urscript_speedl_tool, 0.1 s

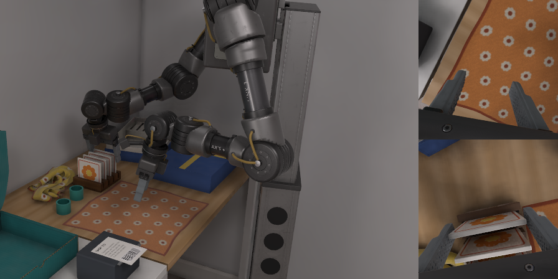R -308 716 1627, 12 95 27, 92 0 -39, 92. L -142 668 1284, -24 97 3, 12 0 99, 60. Base. Camera 1560, 3 36 93, 100 -7 0

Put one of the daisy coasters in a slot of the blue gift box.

speedl(in_tool([0.000, 0.000, 0.000, 0.00, 0.00, 0.00]), a=5) # right
rq_move(79) # right
speedl(in_tool([0.000, 0.000, 0.000, 0.00, 0.00, 0.00]), a=5) # left
rq_move(116) # left
set_base([0.000, 0.000, 0.00])
